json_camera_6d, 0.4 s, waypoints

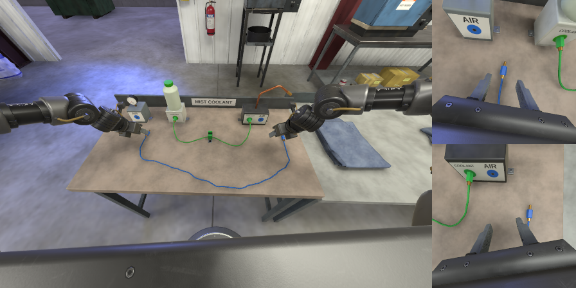R 293 -50 691, -9 18 98, 97 -22 13, 51. L -383 -65 730, 10 12 99, 98 16 -12, 53. Camera 608, 0 -61 -80
{"right": {"position": [0.293, -0.050, 0.691], "rotation": [-0.235, -0.960, 0.150, 0.968, -0.217, 0.127], "gripper": 0.051}, "left": {"position": [-0.383, -0.065, 0.730], "rotation": [0.173, -0.980, 0.101, 0.980, 0.161, -0.119], "gripper": 0.053}}

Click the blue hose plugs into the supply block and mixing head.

{"right": {"position": [0.358, -0.042, 0.707], "rotation": [0.021, -0.997, 0.079, 1.000, 0.020, -0.019], "gripper": 0.054}, "left": {"position": [-0.383, -0.065, 0.730], "rotation": [0.173, -0.980, 0.101, 0.980, 0.161, -0.119], "gripper": 0.053}}
